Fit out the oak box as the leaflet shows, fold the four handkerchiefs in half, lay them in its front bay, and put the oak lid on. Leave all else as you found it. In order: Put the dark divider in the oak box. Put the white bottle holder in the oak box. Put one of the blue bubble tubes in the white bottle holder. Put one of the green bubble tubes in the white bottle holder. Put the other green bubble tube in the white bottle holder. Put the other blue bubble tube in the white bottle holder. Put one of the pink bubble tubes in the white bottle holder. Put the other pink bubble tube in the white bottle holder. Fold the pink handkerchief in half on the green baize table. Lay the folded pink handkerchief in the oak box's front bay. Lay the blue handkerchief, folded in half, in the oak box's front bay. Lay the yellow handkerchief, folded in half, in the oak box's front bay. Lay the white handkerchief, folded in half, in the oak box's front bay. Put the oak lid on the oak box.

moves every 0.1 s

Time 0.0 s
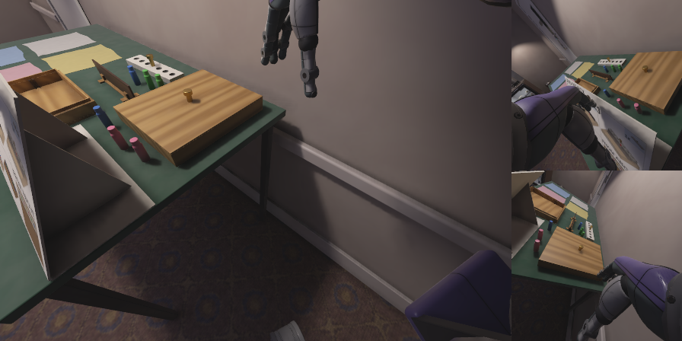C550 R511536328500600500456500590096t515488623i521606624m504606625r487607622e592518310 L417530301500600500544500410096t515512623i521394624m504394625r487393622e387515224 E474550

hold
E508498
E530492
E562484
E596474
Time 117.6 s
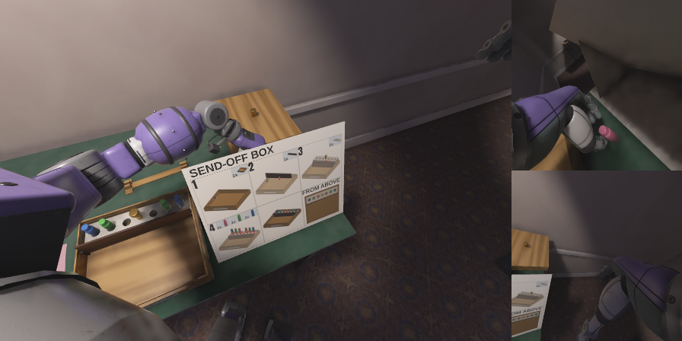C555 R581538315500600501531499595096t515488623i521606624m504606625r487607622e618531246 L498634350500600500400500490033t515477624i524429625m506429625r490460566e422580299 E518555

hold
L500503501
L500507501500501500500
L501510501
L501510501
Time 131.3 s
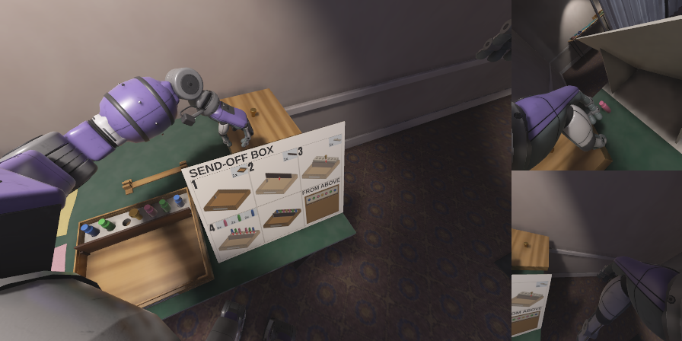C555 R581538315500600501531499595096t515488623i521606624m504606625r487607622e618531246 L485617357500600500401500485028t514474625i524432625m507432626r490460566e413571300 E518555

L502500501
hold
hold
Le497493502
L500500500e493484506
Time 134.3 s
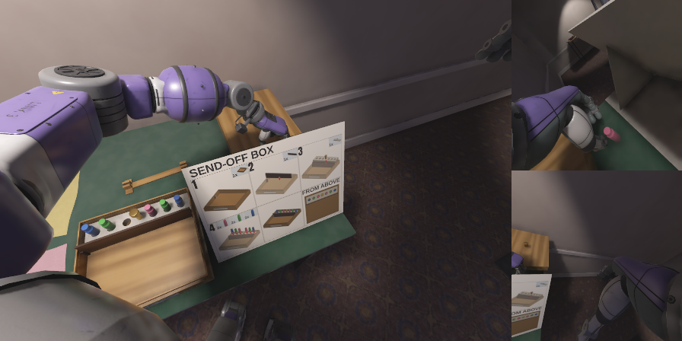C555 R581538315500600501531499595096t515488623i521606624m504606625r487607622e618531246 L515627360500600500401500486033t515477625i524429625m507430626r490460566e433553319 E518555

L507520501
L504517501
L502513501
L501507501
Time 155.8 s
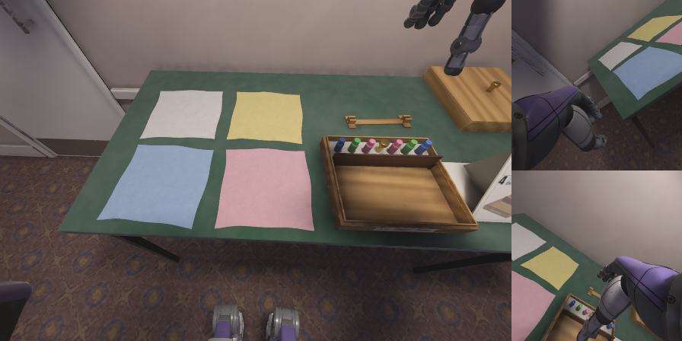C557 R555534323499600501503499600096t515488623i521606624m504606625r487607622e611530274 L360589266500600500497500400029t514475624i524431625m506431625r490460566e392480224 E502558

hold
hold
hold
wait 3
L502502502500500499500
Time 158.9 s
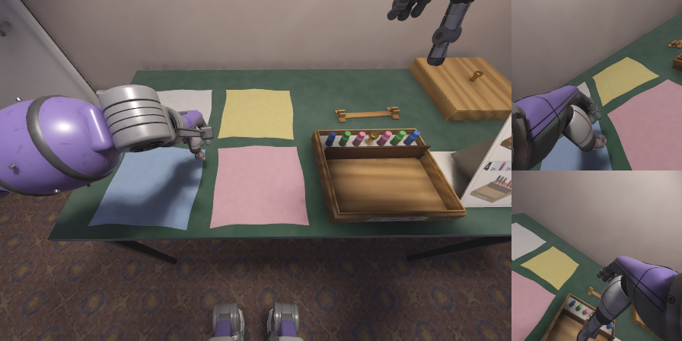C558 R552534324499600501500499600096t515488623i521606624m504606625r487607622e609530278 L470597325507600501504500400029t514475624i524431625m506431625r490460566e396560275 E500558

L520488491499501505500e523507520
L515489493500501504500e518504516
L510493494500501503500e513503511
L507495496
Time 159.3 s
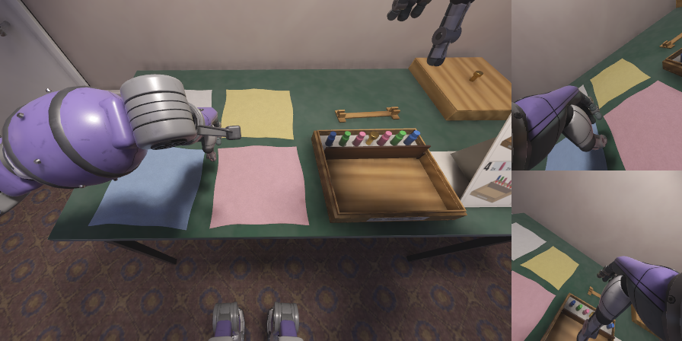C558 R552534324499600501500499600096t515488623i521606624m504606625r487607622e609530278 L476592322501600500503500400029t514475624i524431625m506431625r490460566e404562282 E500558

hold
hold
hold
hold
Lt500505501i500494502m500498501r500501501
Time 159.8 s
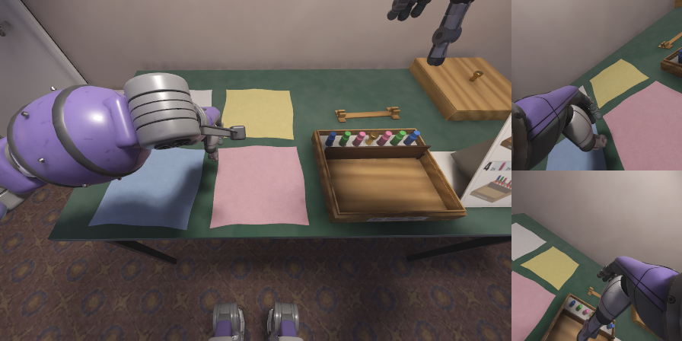C558 R552534324499600501500499600096t515488623i521606624m504606625r487607622e609530278 L477592321500600500503500400029t514475625i524431625m506431625r490460566e405562282 E500558

Lt500516502i500483503m500488502r500502515
Lt501528500i498470500m499478502r498490540
Lt501529498i497471497m498474501r497450553
Lt501522496i498481496m498475498r496434538
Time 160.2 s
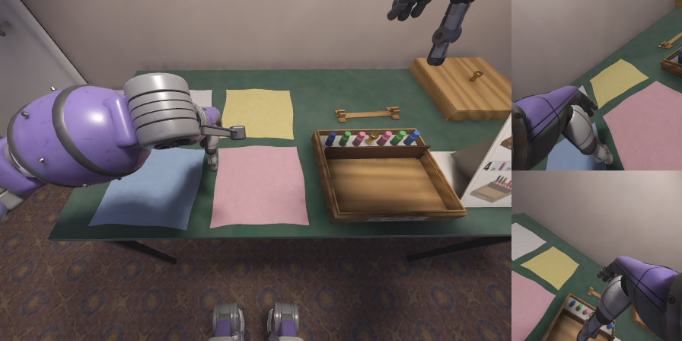C558 R552534324499600501500499600096t515488623i521606624m504606625r487607622e609530278 L477592321500600500503500400087t515505625i521399625m505406627r487434618e405562282 E500558

Lt500512498i499492498m499484498r499446514
Lr501478499
Lr501492498
Lt500499500r501498499
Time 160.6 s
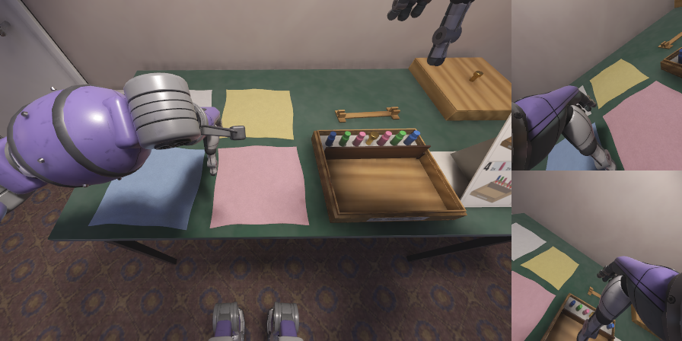C558 R552534324499600501500499600096t515488623i521606624m504606625r487607622e609530278 L477592321500600500503500400096t515512623i521394624m504394626r487395622e405562282 E500558

R498503500t500506501i500494501m500494500r500494500e501497498 L500501500t500494501i500506501m500506499r500505500
R496509500t500511501i500489501m500488500r500488500e503498496 L500503500t500489501i500511501m500511499r500512500
R493516501t500511501i500488501m500488500r500488500e504496494 L500506500t500485501i500512501m500512500r500512500
R490523502t500512500i500488500m500488500r500488500e505499494 L500508500t500486501i500512500m500513501r500512500
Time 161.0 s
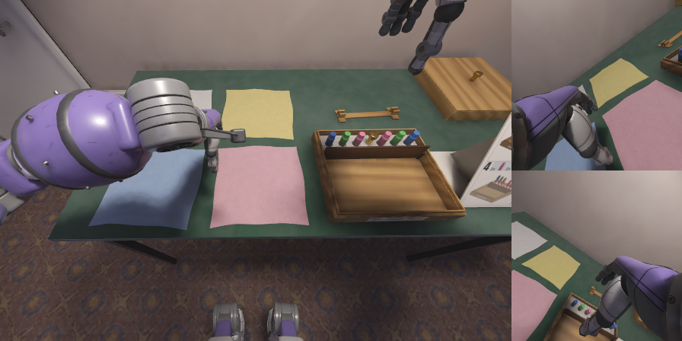C558 R550539325500600501500499600080t515499624i521593626m504594625r488595622e610529277 L477594321500600500503500400078t515499624i521406626m504406625r488407621e405563282 E500558

R486529502500499500500t500512500i500489500m500488500r500488500e503504497 L500509500t500487500i500512500m500513500r500512500
R483536502t500512500i500489500m500488500r500488500 L500512500t500487500i500511500m500512500r500512500
R482540503t500511500i500490500m500489500r500489500 L500513500t500499500i500501500m500503500r500505500
R481542503t500509500i500496500m500498500r500495500 L500514500t500495500i500502500m500501500r500504500
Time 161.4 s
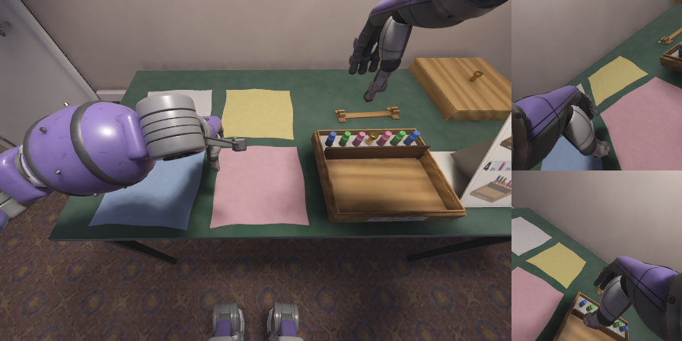C558 R543554326500600500499500600051t515513624i521580626m504580625r488580622e610533277 L477599321500600500503500400057t515488625i521416626m504417625r488419622e405565280 E500558

R481543503500499500500t499500500m500498500 L500515500t500499500i500503500m500503500
R480543502t500499500i500499500r500498500 L500517500t500497500m500505500r500503500
R480543502t501510499i500492499m500495499 L500519500t500497500i500505500m500505500r500502500
R480542503t500502500i500498500m500497500 L500521500t500497500i500502500m500501500
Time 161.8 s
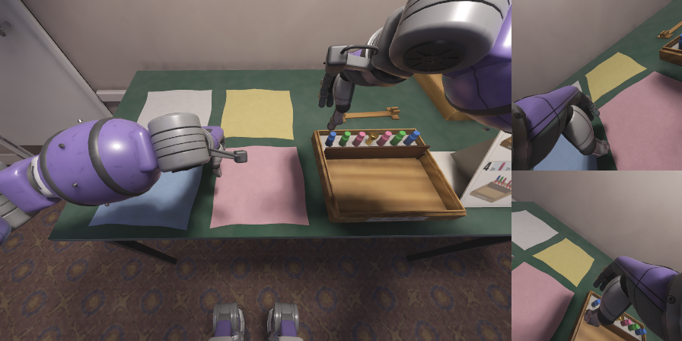C558 R534572327500600500498500600042t515519624i521575625m504578625r488578622e606542280 L477606321500600500503500400048t515485625i521421626m504422625r488421622e404568278 E500558

R482543503500499500500t500507499i500496499m500497499 L500520500500500501500t500492499i500504499m500501499
R484544501t500496500i500502500m500500501 L500520500t500499500i500501500m500501500
R488545499t500497500 L500518500t500501500
R493546497 L500517500
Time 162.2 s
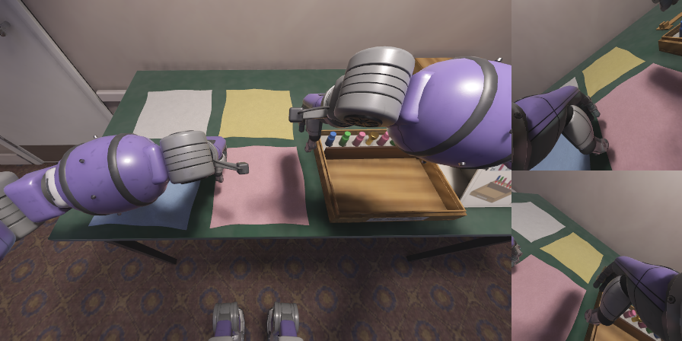C558 R528591327500600500497500600044t515517624i521576625m504577626r488578622e602552282 L477614321499600500503500400045t515483624i521423626m504423625r488422622e405571276 E500558

R496546495 L500515500
R498545494 L500514499e499502497
R500544494 L500512500
R500542494 L500510500
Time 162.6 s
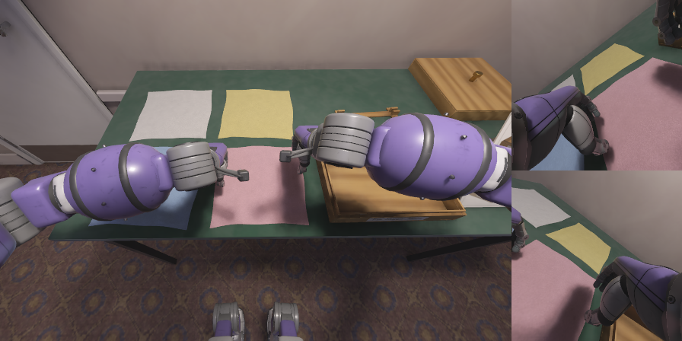C558 R528610325500600500497500600045t515516624i521577625m504577626r488578622e601561278 L477620321499600500503500400046t515483624i521422626m504423625r488422622e405573274 E500558

R500536494 L500509500
R500530495 L500507500
R501521497 L500505500
R500515498 L500504500
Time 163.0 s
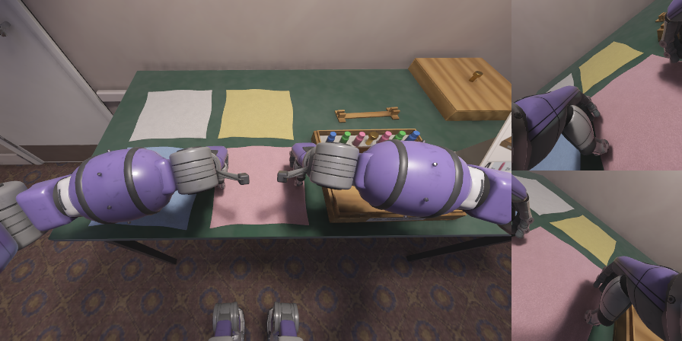C558 R528622323500600500497500600045t515516624i521577625m504577626r488578622e601566274 L477623321499600500503500400046t515483624i521422626m504423625r488422622e405574274 E500558

R500509499 L500503500
hold
hold
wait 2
R500503500499500500500 L500503500
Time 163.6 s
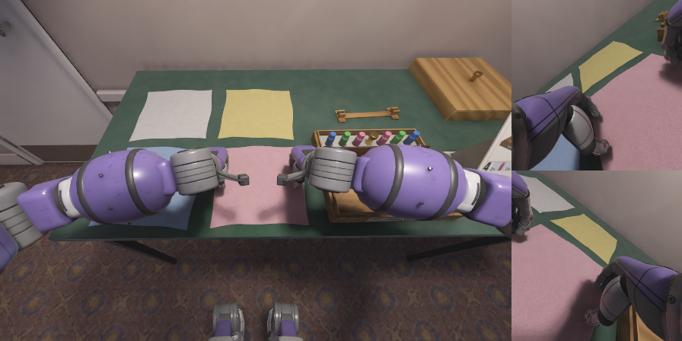C558 R528623323500600500497500600045t515516624i521577625m504577626r488578622e601567274 L477623321499600500503500400046t515483624i521422626m504423625r488422622e405574273 E500558

R500506501 L500506500
R500507500 L500507500
R500507500 L500507500
R500507500 L501507500500500499500
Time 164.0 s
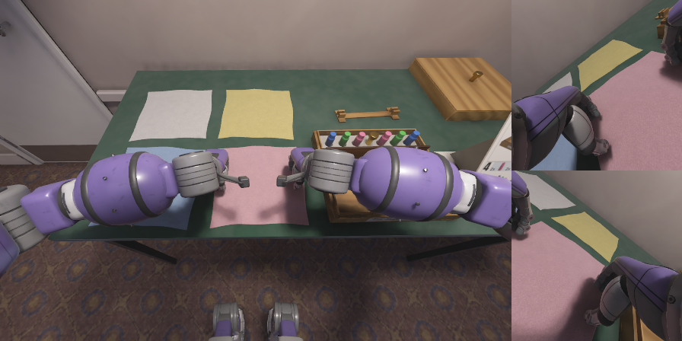C558 R528626323500600499497501600045t515516624i521577625m504577626r488578622e600568273 L477625321499600500503500400046t515483624i521422626m504423625r488422622e405575273 E500558

R500507501 L501507500
R499507501 L500507500
R499507500 L500507500
hold
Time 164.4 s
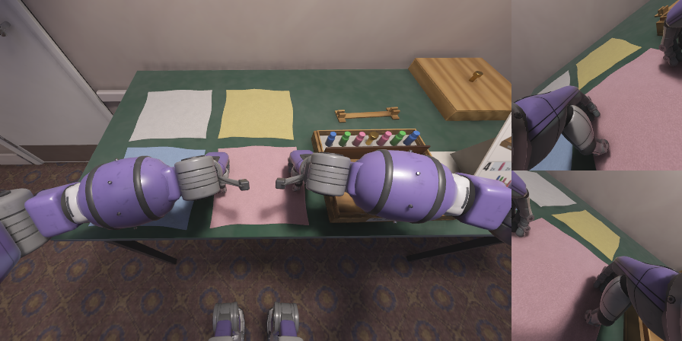C558 R528629323500600500497500600045t515516624i521577625m504577626r488578622e599569273 L477629322500600500503500400045t515483624i521423626m504423625r488422622e406576272 E500558

hold
Rt500503500i500498500m500497500r500497500 Lt500497500i500503500m500502500r500503500
Rt500505500i500496500m500495500r500495500 Lt500495500i500505500m500505500r500505500
Ri500496500m500495500r500495500 Li500505500r500505500
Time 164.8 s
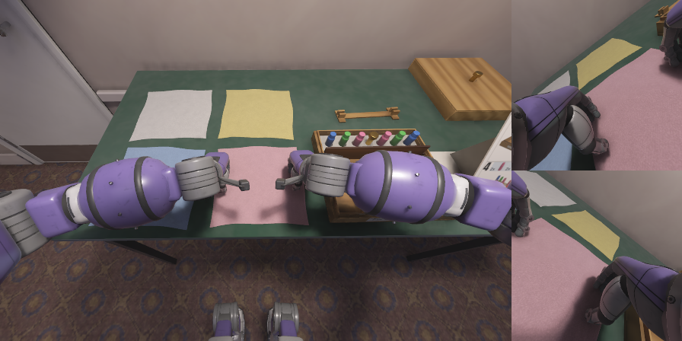C558 R528629323500600500497500600040t515520624i521574625m504575625r488574622e599569273 L477629322500600500503500400041t515481624i521425626m504426625r488425622e406576272 E500558

Rt500504500i500496500m500495500r500495500 Lt500495500i500506500m500505500r500505500
Rt500504500i500496500m500495500r500495500 Lt500495500i500506500m500505500r500505500
Ri500496500m500495500r500495500 Li500506500m500505500r500505500
Rt500504500i500496500m500495500r500495500 Lt500495500i500507500m500505500r500505500
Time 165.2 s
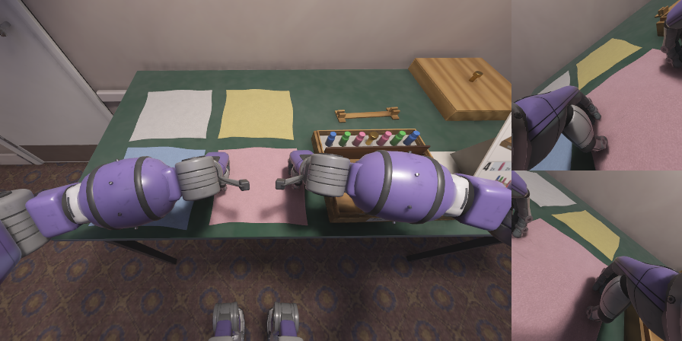C558 R528629323500600500497500600031t515524624i521569625m504570625r488568622e599569273 L477629322500600500503500400031t515477625i521430626m504432625r488431622e406576272 E500558

Rt500504500i500496500m500495500r500495500 Lt500495500i500507499m500505500r500505500
Rt500504500i500496500m500495500r500495500 Lt500495500i500508499m500505500r500505500
Rt500504500i500496500m500495500r500495500 Lt500494500i500508499m500505500r500505500
Rt500504500i500496500m500495500r500495500 L499502500t500494500i500505500m500505500r500505500
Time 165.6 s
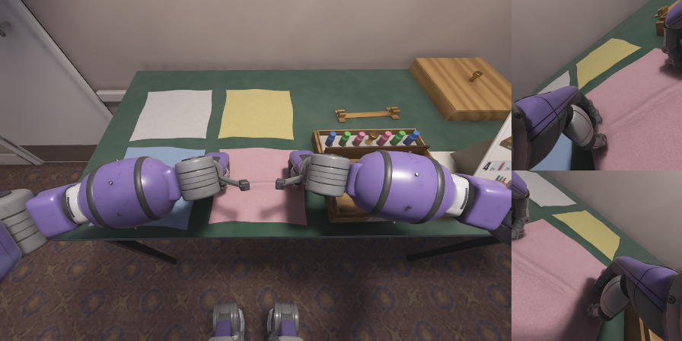C558 R528629323500600500497500600022t515528624i521564625m504565625r488562622e599569273 L477629321500600500503500400020t515473625i521438625m504438625r488438622e406576272 E500558

Rt500504500i500496500m500495500r500494500 Lt500494499i500504500m500505500r500505500
Rt500505500i500496500m500495500r500494500 Lt500497499i500505500m500505500r500505500
Rt500505500i500496500m500495500r500494500 Li500505500m500505500r500505500
Rt500506500i500496500m500495500r500494500 Li500505500m500505500r500505500
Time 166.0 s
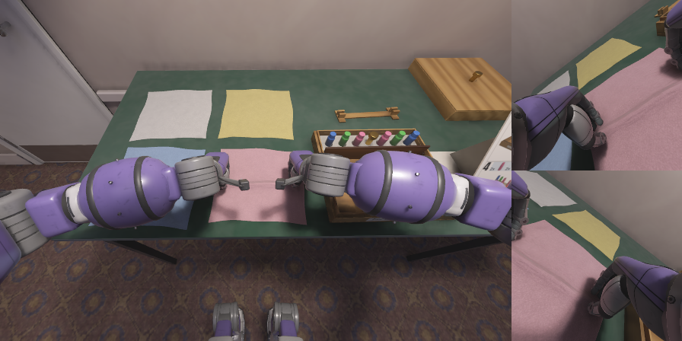C558 R527629323500600499497501600014t515530625i521559625m504559626r488555622e599569273 L477629322500600500503500400012t515471624i521443626m504444625r488444622e406576272 E500558

Rt500507499i500496500m500494499r500494500 Li500506500m500505500r500505500
Rt500503499i500496500m500494499r500494499 Li500506500m500505500r500505500
R501502501i500495500m500494500r500495499 Li500507499m500506500r500505500
Ri500495500m500495500 Li500508498m500505500r500505500
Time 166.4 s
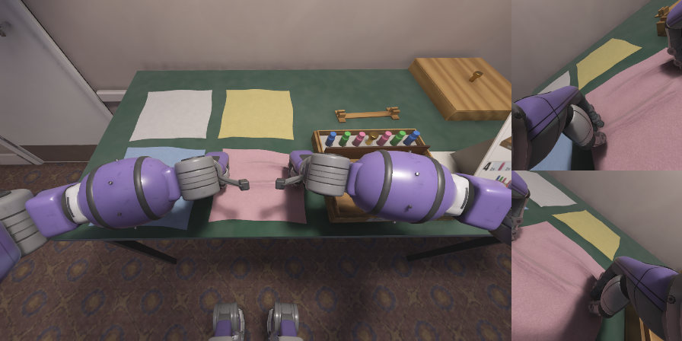C558 R527629323500600499497501600008t515532625i521555625m504555626r487548621e599569273 L477629322500600500503500400008t515471624i521447626m504449626r488449622e406576272 E500558

Ri500495500m500494500 Lt501494499m500502499
Ri500495499m500494499 Lt502482495i499510496m500504497
Ri500495499m500499499 Lt503472491i498514494m500506496
Rt501512497i500494498m500497498 Lt503471489i498516492m501507496
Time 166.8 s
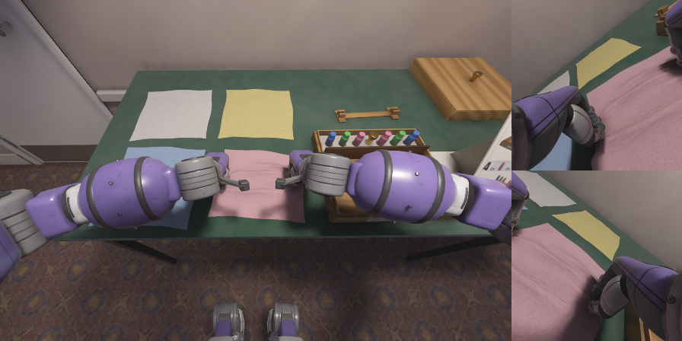C558 R527629323500600500497500600003t515532624i521550625m504551625r488547621e599569273 L477629321500600500503500400000t515462623i521455624m504452624r488452622e406576272 E500558

Rt502522493i499489495m501495497 Li498513493m501507497
Rt503530488i498485493m501492496 Lt503477490i497514493m501508497
Rm501493497
hold
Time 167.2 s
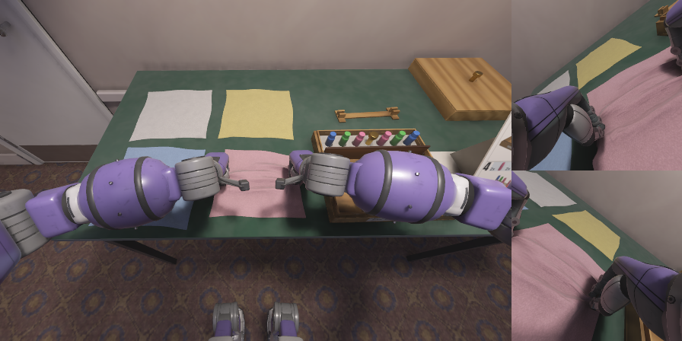C558 R527629323500600500497500600000t516538623i522550626m505548624r488547621e599569273 L477629322500600500503500400000t515462623i522455624m505452625r488453622e406576272 E500558

Ri497483492m500493497 Lt503476489m500509496
Rt503525489
Lt503475489
Rt503526489i497482492m501493497
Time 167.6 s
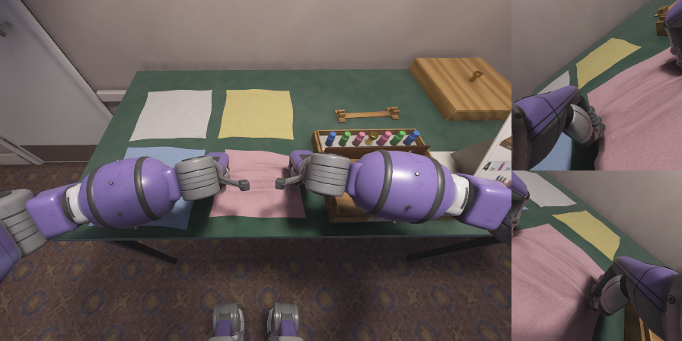C558 R527629323500600500497500600000t516539623i522550626m503547624r488547621e599569273 L477629322500600500503500400000t515461623i522455624m502454625r488453622e406576272 E500558

hold
R501501500 L500500500
R502496500t503527488i497481491m502492496 L499495500
R502491500 L499489500
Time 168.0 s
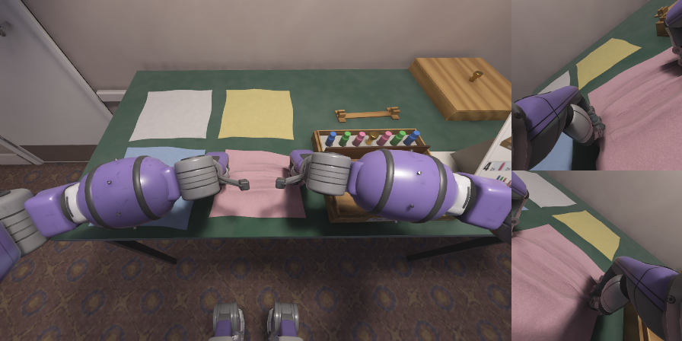C558 R528628323500600499497501600000t516539624i522550626m503546625r488547621e600569273 L477628321500600500503500400000t515460623i522455624m502453625r488453622e406576272 E500558

R501486500 L500486500
R500484500 L500485500e498493506
R500485500t503528488 L500485500
R500485500 L499485501
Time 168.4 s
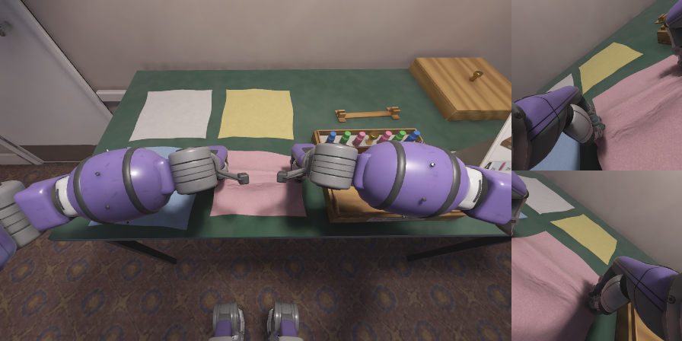C558 R528621323500600499497501600000t516539624i522550626m503546625r488547621e600567274 L477621321500600500503500400000t515460623i522455624m502453625r488453622e405573274 E500558

R501484500 L500484500
R501485501 L500485500
R500487500 L500487500
R500490500 L499490500
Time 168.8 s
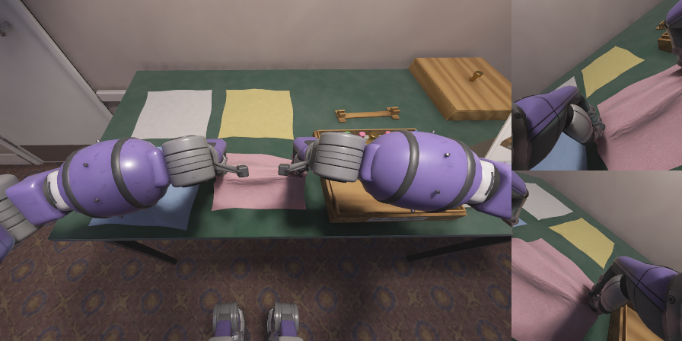C558 R528615323500600499497501600000t516540624i522551626m503546625r488547621e601564275 L477615321500600500503500400000t515460623i522455624m502453625r488453622e405572275 E500558

L499494500
L500498500
hold
hold
R500494500 L500494500
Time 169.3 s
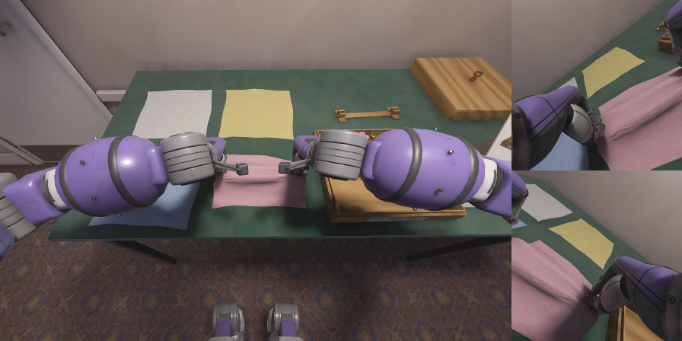C558 R528614323500600499497501600000t516540624i522551626m503546625r488547621e601564276 L477614321500600500503500400000t515460623i522454624m502453625r488453622e405571275 E500558

R500487500 L500488500
R501480500 L500481500
R501477500 L500477500e499489508
R500476500 L499475500
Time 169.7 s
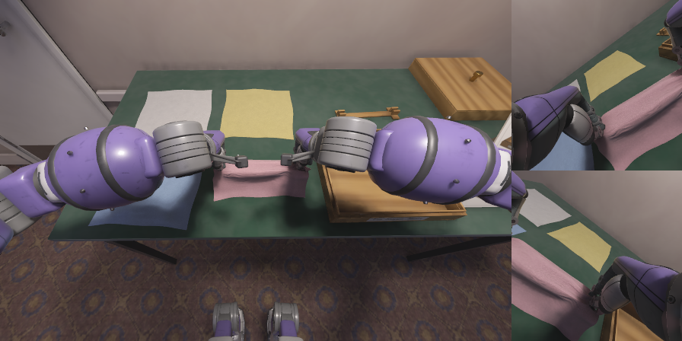C558 R528607323500600500497500600000t516540624i522551626m503546625r488547621e602561277 L477607321500600500503500400000t515460623i522454624m502453625r488453622e405569277 E500558

R500475500 L499475501
R500475500 L500475500
R500474501 L500475500
R500475500 L500475500
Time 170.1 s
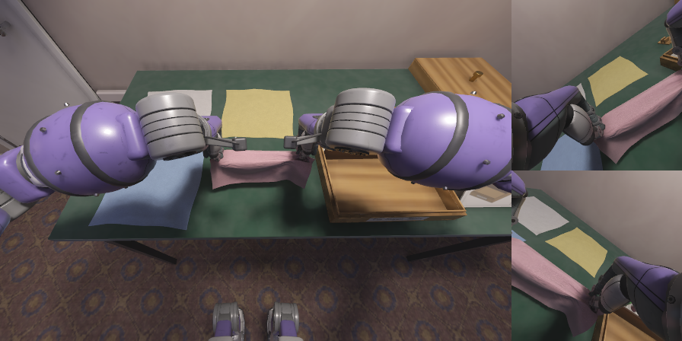C558 R528596323500600499497501600000t516540624i522551626m503546625r488547621e602556279 L477596321500600500503500400000t515460623i522454624m502453625r488453622e405565281 E500558

R500475500 L500475500
R500477500 L500476500
R500477501 L499477500e502487509
R500482501 L499483500
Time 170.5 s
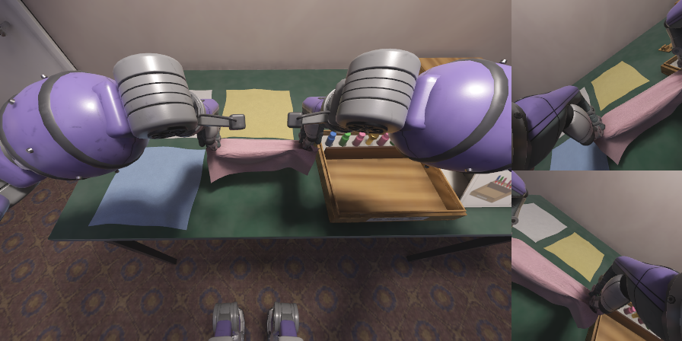C558 R528586323500600499497501600000t516540624i522551626m503546625r488547621e601552282 L477586321500600500503500400000t515460623i522454624m502453625r488453622e406560284 E500558

R501489500 L500489500
R500495500 L500494500
R500498500
hold
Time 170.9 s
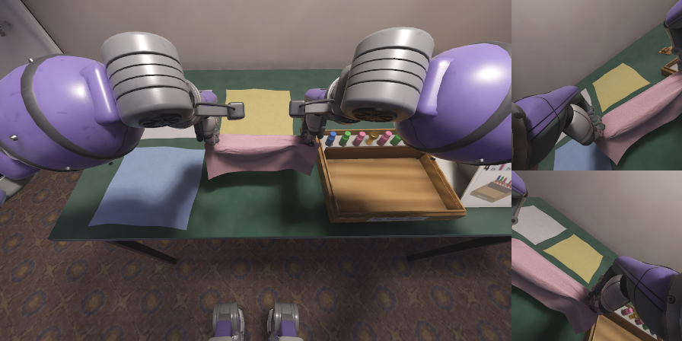C558 R528583323500600499497501600000t516540624i522551626m503546625r488547621e601550283 L477583321500600500503500400000t515460623i522454624m502453625r488453622e406558286 E500558

hold
hold
hold
hold
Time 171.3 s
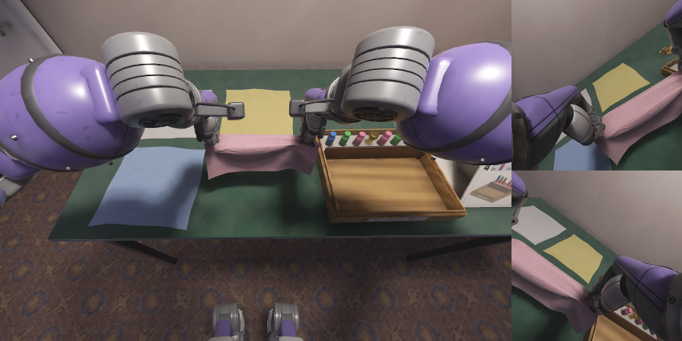C558 R528583323500600499497501600000t516540624i522551626m503546625r488547621e601550283 L477583321500600500503500400000t515460623i522454624m502453625r488453622e406558285 E500558

hold
hold
hold
hold
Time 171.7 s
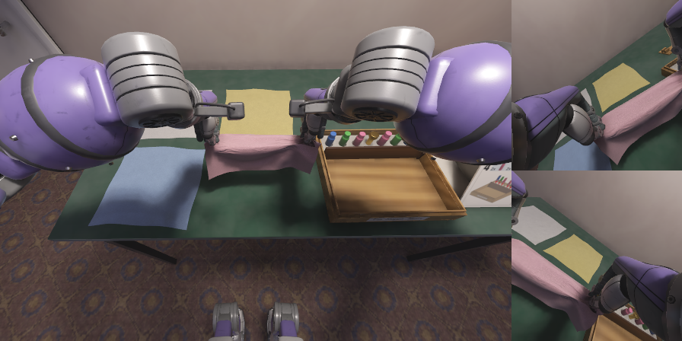C558 R528583323500600499497501600000t516540624i522551626m503546625r488547621e601550283 L477583321500600500503500400000t515460623i522454624m502453625r488453622e406558285 E500558

hold
R501506496 L500506497
R501512492 L500512493
R501517489 L500516489
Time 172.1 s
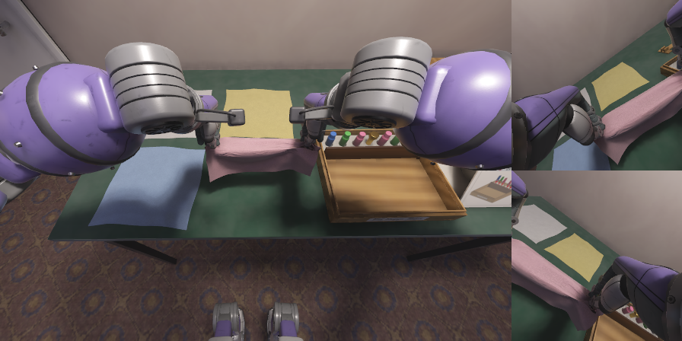C558 R528585321500600499497501600000t516540624i522551626m503546625r488547621e602551282 L477585320500600500503500400000t515460623i522454624m502453625r488453622e406560284 E500558

R500519488 L500519488
R500522490 L500522490
R500523495 L500524495
R500523503 L500523503
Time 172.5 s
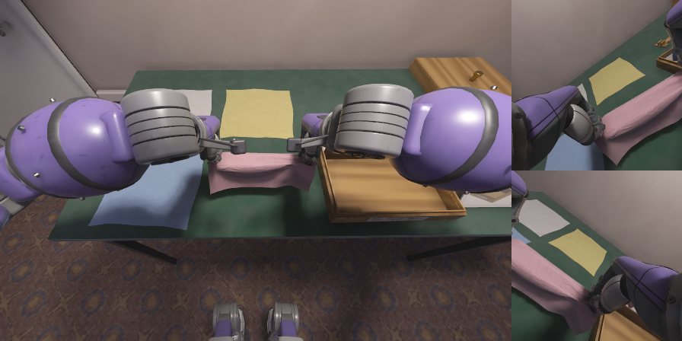C558 R528594318500600499497501600000t516540624i522551626m503546625r488547621e603556279 L477594316500600500503500400000t515460623i522454624m502453625r488453622e405564281 E500558

R500522510 L499522509
R500520514 L499520513
R500519515 L499519516e499501498
R500518516 L499518517
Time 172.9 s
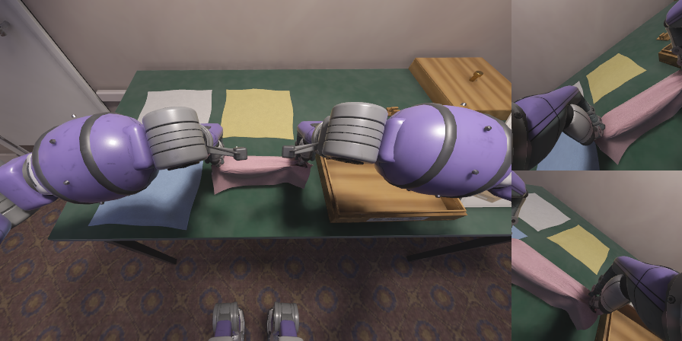C558 R528603323500600499497501600000t516540624i522551626m503546625r488547621e602559278 L477603321500600500503500400000t515460623i522454624m502453625r488453622e405567279 E500558

R500517518 L499517518
R500517518 L500517518
R500517518 L500516518
R500517519 L499516519
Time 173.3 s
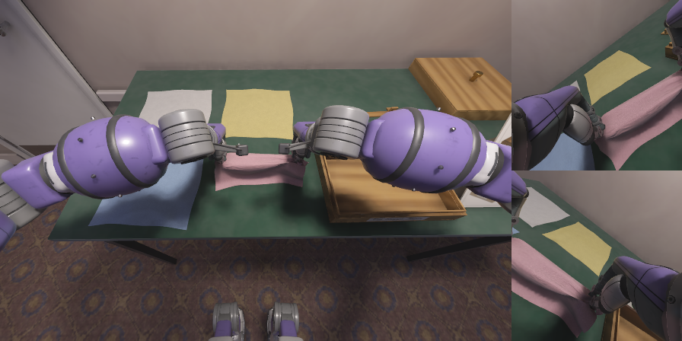C558 R528610330500600499497501600000t516540624i522551626m503546625r488547621e600561279 L477610329500600500503500400000t515460623i522454624m502453625r488453622e406568279 E500558

R500516519 L499516519
R500515519 L499516519
R499515519 L499515519
R499514518 L499514518
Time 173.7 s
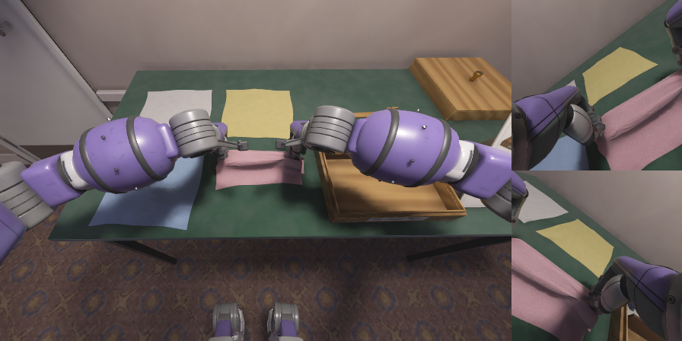C558 R527616337500600499497501600000t516540624i522551626m503546625r488547621e596564281 L477616335500600500503500400000t515460623i522454624m502453625r488453622e408570279 E500558

R500512517 L500512517
R500511517 L500511517
R500511517 L500510517e506499505
R500511517 L499510518e506498506
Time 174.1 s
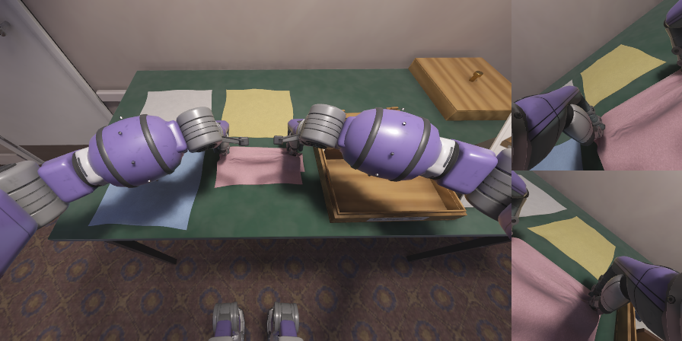C558 R527622345500600499497501600000t516540624i522551626m503546625r488547621e593565283 L476622344500600500503500400000t515460623i522454624m502453625r488453622e411571281 E500558

R500510517 L499511517
R500509514 L499509514
R500506510 L499506510
R500504505 L500503506
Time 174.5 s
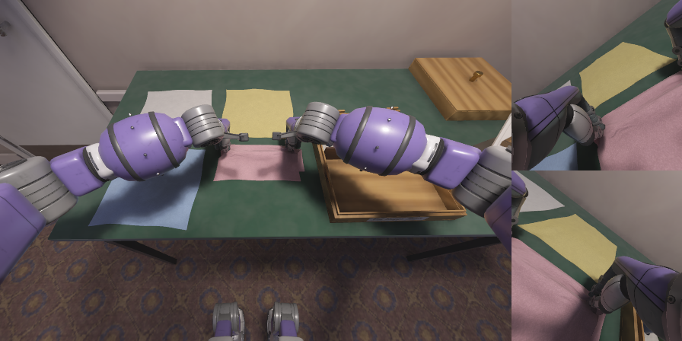C558 R527626351500600499497501600000t516540624i522551626m503546625r488547621e590566284 L476626350500600500503500400000t515460623i522455624m502453625r488453622e414571283 E500558

R500501502
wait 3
Lt503477490i497514493
Rt501518492i497488495m501499498r500505501 Lt503484494i498506497m502503497r499496500
Rt500502498i499503499m500511500r500511501 Lt501500500i499493501m501491500r499491500
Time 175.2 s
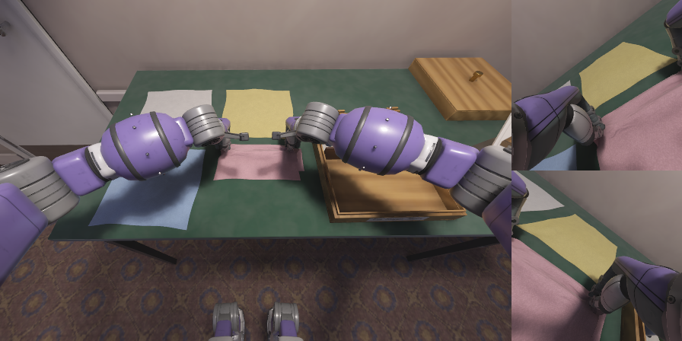C558 R527626352500600499497501600000t516540624i522551626m504547625r487548621e590566284 L476626350500600500503500400000t515460623i521453624m502453625r487452622e414571283 E500558

Rt499490500i499513499m500516500r500515501 Lt500510502i500487501m501487500r500485500
Rt500488501i500510499m500513500r500510500 Lt500514502i501484501m501487500r500489500
Rt500487502i500512500m500511501r500508499 Li500484500m501487500r501491500
Rt500495500i500506500m500505500r500505499 Lt500505500i500492500m501493500r500495500
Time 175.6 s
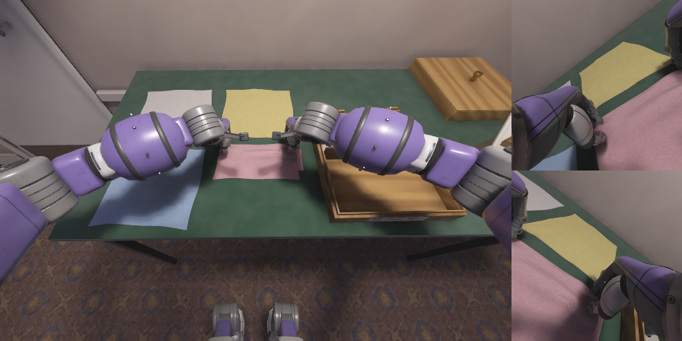C558 R527626352500600499497501600015t515531624i521562625m504562625r487561622e590566284 L476626350500600500503500400015t515470624i522439626m504439625r487439622e414571283 E500558

Rt500499500i500503500r500504500
Li500501500r500498500
Ri500499500
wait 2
R500493500 L500494500
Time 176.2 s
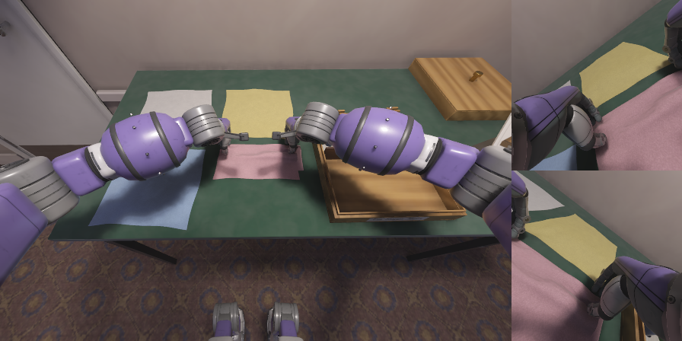C558 R527626352500600499497501600022t515528624i521565625m504565625r487566622e590566284 L476626350500600500503500400023t515472624i521435625m504434625r487434622e414571283 E500558

R500487499 L500487500
R500481498 L500481498
R499482494 L499482494
R500486485 L498486486
